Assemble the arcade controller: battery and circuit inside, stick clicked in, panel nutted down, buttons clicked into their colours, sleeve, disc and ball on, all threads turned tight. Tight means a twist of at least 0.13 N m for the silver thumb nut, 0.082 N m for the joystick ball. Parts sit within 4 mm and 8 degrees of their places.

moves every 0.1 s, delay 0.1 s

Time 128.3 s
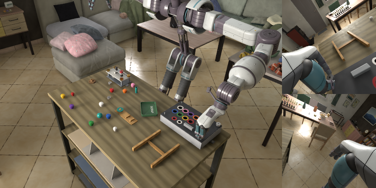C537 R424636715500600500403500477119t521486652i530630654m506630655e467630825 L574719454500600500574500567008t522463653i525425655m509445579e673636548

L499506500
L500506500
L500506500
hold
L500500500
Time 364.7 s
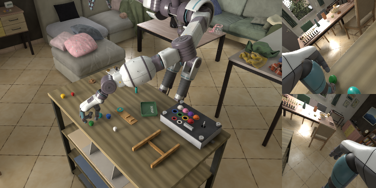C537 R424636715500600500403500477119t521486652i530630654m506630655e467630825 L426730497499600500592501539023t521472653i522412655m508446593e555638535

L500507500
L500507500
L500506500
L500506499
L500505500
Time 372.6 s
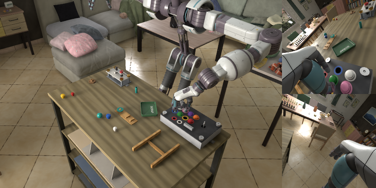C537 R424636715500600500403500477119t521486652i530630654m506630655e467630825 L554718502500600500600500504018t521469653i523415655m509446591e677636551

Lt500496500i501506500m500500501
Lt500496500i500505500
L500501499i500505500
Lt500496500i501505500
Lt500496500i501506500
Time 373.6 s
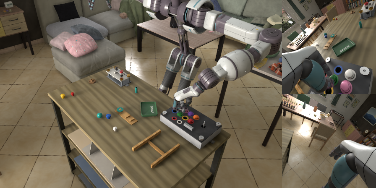C537 R424636715500600500403500477119t521486652i530630654m506630655e467630825 L555718502500600500600500504000t522457653i524429655m509446593e677636551

L500503500t500492498i501510497m500500497
L500506500t499501500i500501500m499500500
L500509500t500496499i500503499m500500499
L501511500t499501501i499494501m500500502
L501515501t500501501i499494501
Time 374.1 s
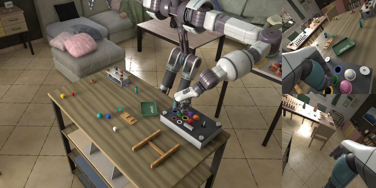C537 R424636715500600500403500477119t521486652i530630654m506630655e467630825 L554720502500600500600500504000t522454652i525434654m508446592e677636551

L502518501i499493502m500500501
L501517500t501500500i500500501
L501515499t502498499i501504499m500500497
L501508499m500501496
L501501499e502503502
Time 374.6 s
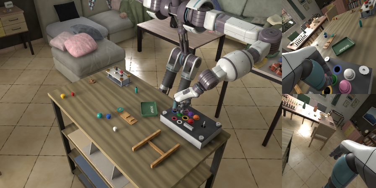C537 R424637716500600500403500477119t521486652i530630654m506630655e467630825 L554720502500600500600500504000t521452652i525431655m508446591e676636550

L501499499t501498500m500500496e502503503
L501499500i500504499e501502502
Lt500497500i500505499m500499497e501500501
Lt501496499i501505498
Lt501495499i501506498m500500498
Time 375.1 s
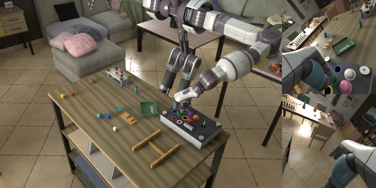C537 R424636715500600500403500477119t521486652i530630654m506630655e467630825 L554720502500600500600500504000t521451652i525432654m508446586e677637551

L500496500501500500500t501498499i501504498m500500499
L498487501501499500500t500507501i499495500m500500503
L489479501500497500500t500518501i498483501m500500507
L474475502500495500500t500521501i497479501m500500507
L460479503500493500500
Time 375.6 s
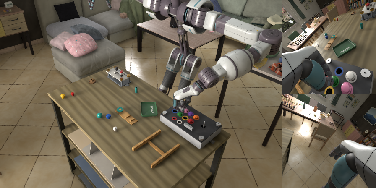C537 R424636715500600500403500477119t521486652i530630654m506630655e467630825 L552714502500600501600500507006t522461653i524423655m509446590e676636550

L449486504500491500500i499493500
L445494504500490500500e464489474
L444497504500489500500
L445498503499488500500
L445503504499488500500
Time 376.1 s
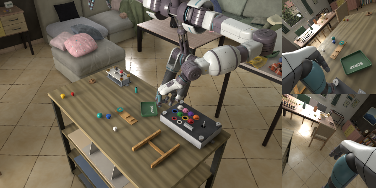C537 R424636715500600500403500477119t521486652i530630654m506630655e467630825 L526709505500600501597499523023t522472653i522412655m509446593e657631538

L444504504499488500500
L444504504500487500500
L444505504500487501500e445492481
L444505503499487501500
L444505503499488500500
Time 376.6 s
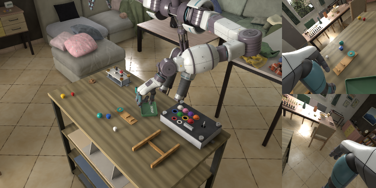C537 R424636715500600500403500477119t521486652i530630654m506630655e467630825 L499711507500600502590499543023t522472653i522412655m509446593e631627528

L444505504499488500500
L445507504499488500500
L445508504499488500500e439500495
L445511503499488500500e438501498
L446514503499489500500e438504500
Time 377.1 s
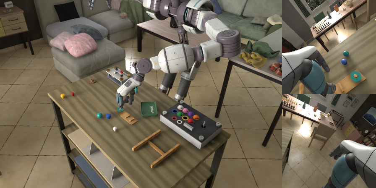C537 R424636715500600500403500477119t521486652i530630654m506630655e467630825 L474713510500600502581499559023t522472653i522412655m509446593e607627525

L451522503499490500500e443511502
L458527502499491500500e450514504
L470526501499493501500e463514505
L485526501e478513504
L496519500
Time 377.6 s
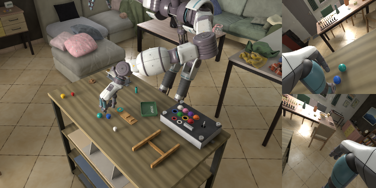C537 R423636715500600500403500477119t521486652i530630654m506630655e467630825 L450725512500600501569499572023t522472653i522412655m509446593e578632527

L501510500
hold
hold
hold
hold
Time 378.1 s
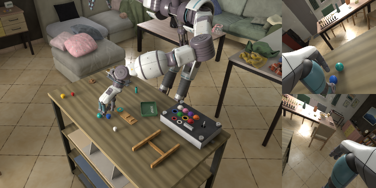C537 R424636715500600500403500477119t521486652i530630654m506630655e467630825 L450728512500600501569500572023t522472653i522412655m509446593e578633528

L500503499500499500500
L500505499499499499500
L500506500
L500506500
L500507500
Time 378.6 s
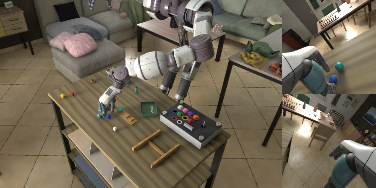C537 R424636715500600500403500477119t521486652i530630654m506630655e467630825 L450730512500600500569500573023t522472653i522412655m509446593e577634528

L500507500
L500506500
L500506500
L500506500
L500505500
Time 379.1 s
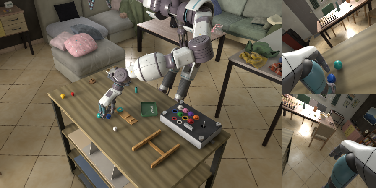C537 R424636715500600500403500477119t521486652i530630654m506630655e467630825 L450733512501600500569500573023t522472653i522412655m509446593e576636528

L500503500
hold
hold
L500500500500500501500
L500500501t500496500i500504500
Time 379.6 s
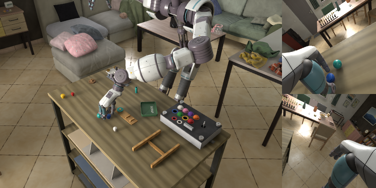C537 R424636715500600500403500477119t521486652i530630654m506630655e467630825 L450734512500600500569500573023t522472653i522412655m509446593e576637528

L500500501501500501500t500495500
Li501505500
Lt500496500i501505500
Li501505500
Lt499497500i500505500
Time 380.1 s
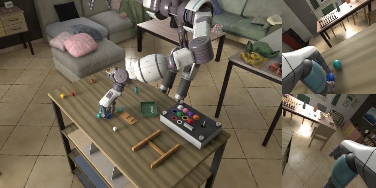C537 R424636715500600500403500477119t521486652i530630654m506630655e467630825 L450734512499600501569500573014t522467653i523419655m509446593e577637528

Lt500501500i499500500
Lt500497499i500503499m500500499
Lt501494499i501506498m500500496
Lt501491498i501508498
L501494500i501508498m500500496
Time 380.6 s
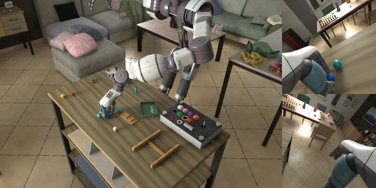C537 R424636715500600500403500477119t521486652i530630654m506630655e467630825 L450734512499600501569500573012t522466653i523421654m509445589e577637528

L501484500500501500500t500491498i501509498m500500496e503489499
L506471500500502500500m500500496e512482497
L516460500500505500500t501491498m500500496e525478496
L531460500500508500500m500500496e541479495
L543462499500510500500m500500496
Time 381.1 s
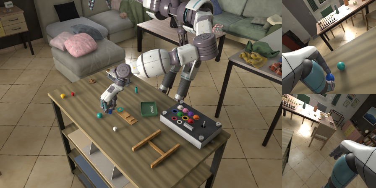C537 R423636715500600500403500477119t521486652i530630654m506630655e467630825 L455720512499600500573501568012t521465653i523421654m509445584e586629526

L554474500500511499500m500500496
L558481500500511500500
L560487500501512500500m500499498e567495504
L560491501501512500500e565497507
L561493501501513499500e566500511
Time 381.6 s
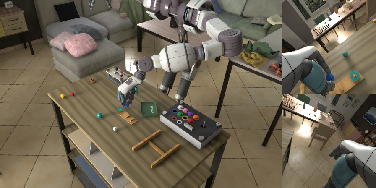C537 R424636715500600500403500477119t521486652i530630654m506630655e467630825 L483710511499600499585501553012t521465653i523421654m509444579e618625526

L562496501501513499500e564505514
L561494500501513500500e564505518
L562498501501513499500
L561497500501512500500
L562499500501512499500
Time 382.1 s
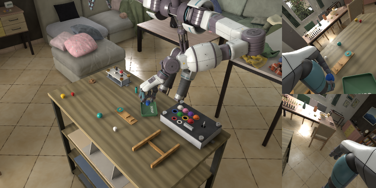C537 R424636715500600500403500477119t521486652i530630654m506630655e467630825 L514708511499600500594501533012t521465653i523421654m509444579e650629535

L562502500501512499500
L561505500501512500500
L557512500501510500500
L552520500501509499500
L538525500500507499500
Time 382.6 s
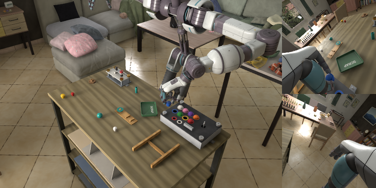C537 R424636715500600500403500477119t521486652i530630654m506630655e467630825 L543712511499600500599501515012t521465653i523421654m509444579e674636549

L521526499500504499500
L507520499
L501510499501501499500
L500503500
hold
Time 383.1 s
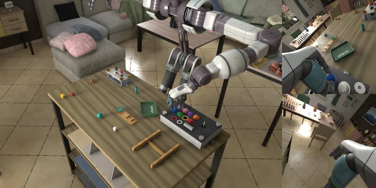C537 R423636715500600500403500477119t521486652i530630654m506630655e467630825 L548720510500600501599500511012t521465653i523421654m509444579e676637550

hold
L500500500
L499501499501500499500
L499503499
L500505500
